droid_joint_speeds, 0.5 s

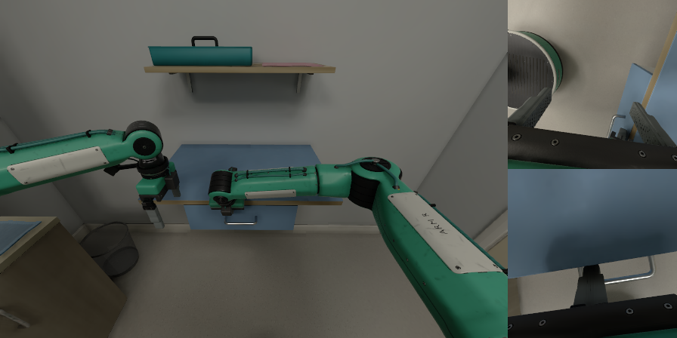R joints 90 6 -99 90 65 -79 89, 622 89 780, 42 0 -91, -1 -100 0, 0. L joints 104 54 -93 116 101 -94 -28, 509 244 912, -1 0 -100, 100 -1 -1, 110. Torso joints 473. Base. Head 0 33. Camera 144 2 1284, 83 0 -55, 0 -100 0

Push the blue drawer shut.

[0.17, 0.33, 0.14, 0.47, 0.32, -0.19, 0.04, 0.69, 0.01, 0.00, 0.01, 0.00, 0.01, -0.01, 0.00, 0.00, -0.008, 0.001, 0.000, 0.000, 0.00, 0.00]
